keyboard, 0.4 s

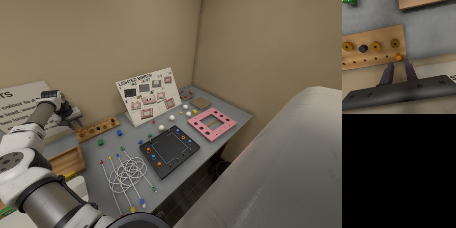R -560 507 482, -13 98 14, -74 0 -67, 29. Base. Head -38 40. Camera 574, 0 65 76, 100 0 0

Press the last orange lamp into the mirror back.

> f2
